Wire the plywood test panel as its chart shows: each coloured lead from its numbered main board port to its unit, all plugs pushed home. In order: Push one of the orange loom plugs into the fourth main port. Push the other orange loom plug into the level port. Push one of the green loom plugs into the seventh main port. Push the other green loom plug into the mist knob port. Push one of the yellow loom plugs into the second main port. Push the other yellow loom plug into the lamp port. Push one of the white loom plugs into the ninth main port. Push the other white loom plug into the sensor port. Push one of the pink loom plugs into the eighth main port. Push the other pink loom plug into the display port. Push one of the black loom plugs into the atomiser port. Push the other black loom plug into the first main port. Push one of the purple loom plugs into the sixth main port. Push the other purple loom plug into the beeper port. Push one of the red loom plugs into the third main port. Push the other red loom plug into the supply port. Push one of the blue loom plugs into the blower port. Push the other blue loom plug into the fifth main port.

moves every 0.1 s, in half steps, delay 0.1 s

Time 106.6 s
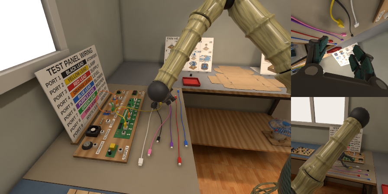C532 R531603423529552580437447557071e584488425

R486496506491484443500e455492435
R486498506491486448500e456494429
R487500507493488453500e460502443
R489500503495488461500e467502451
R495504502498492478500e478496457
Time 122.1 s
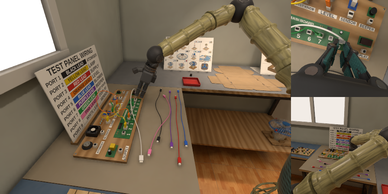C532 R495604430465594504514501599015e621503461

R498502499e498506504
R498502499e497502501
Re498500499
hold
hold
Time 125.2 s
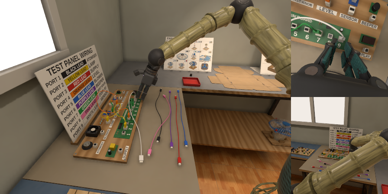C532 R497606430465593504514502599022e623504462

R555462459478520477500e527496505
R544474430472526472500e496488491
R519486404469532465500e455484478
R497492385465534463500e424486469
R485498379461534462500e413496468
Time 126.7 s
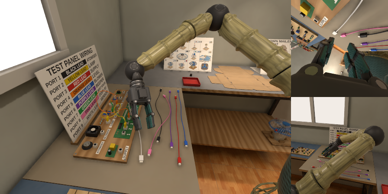C532 R501598354517564425594513533040e587513450

R491532436475524478500
R495538459482516486500
R499536477490510493500
R501524489
R500512496498502499500
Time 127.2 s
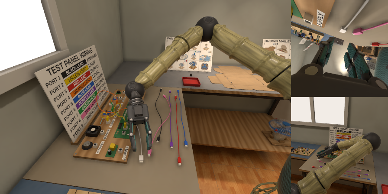C532 R499606339513546412599500514040e580525450

hold
hold
hold
R496514498500500500486
R492528498
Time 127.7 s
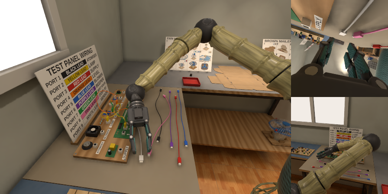C532 R499607338512545412599500514040e579526450

R492530498
R498520499
R501512498
R501508498
hold
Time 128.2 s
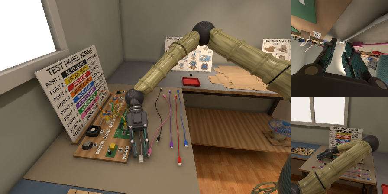C532 R497613338512545412599500514026e576530450

hold
R500504500500500500474
hold
hold
hold
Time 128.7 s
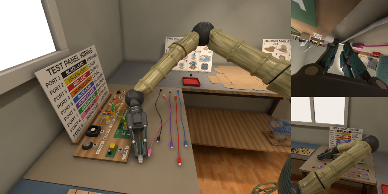C532 R497614338512545411599501514016e576530450

hold
R503502499
hold
hold
hold
R497484510e507494504
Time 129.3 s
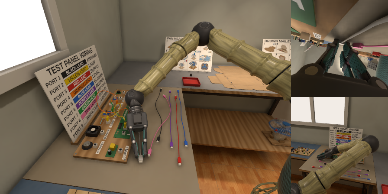C532 R497614338512545412599501513015e576530450

R493462521503498499500e517482507
R490440531506496506500
R488426539512492511500
R488420553523484517500
R490420567531478523500
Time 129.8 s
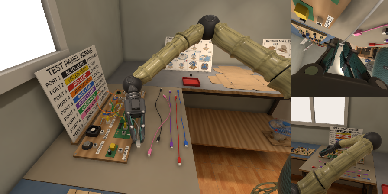C532 R495600346513552415598505518015e581523450

R495434586533476527500e543428487
R501448605537474529500e548440494
R504460613539474529500e551446498
R503466615539474529500e551448498
R506468614539474529500e554454501
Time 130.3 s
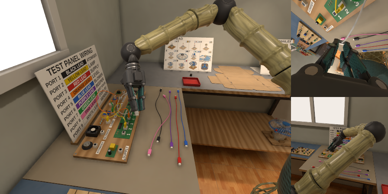C532 R494585373511579439588521543015e594505448

R507470615540474530500e557460503
R507472615540474530500e558466506
R506474614540472530500e559472508
R495478613539474529500e551478506
R481484612539474529500e538484504
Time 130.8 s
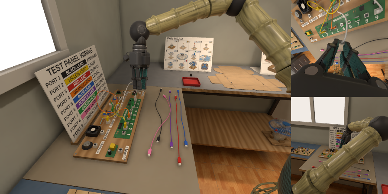C532 R496577404496596471567524570015e610496451

R459492607540474530500e520490501
R443504599540474532500
R436530586538474531500
R438554571538476531500
R453578543535480528500e480506496
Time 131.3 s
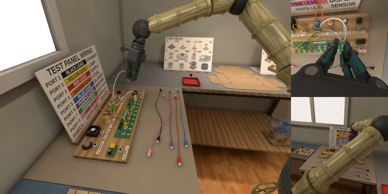C532 R483579430472596501543512590015e614494452

R469590515528482524500e476506494
R478586504518488517500e469506490
R479570500509494509500e464510490
R480554499e468514492
R482540500502498501500e472514494
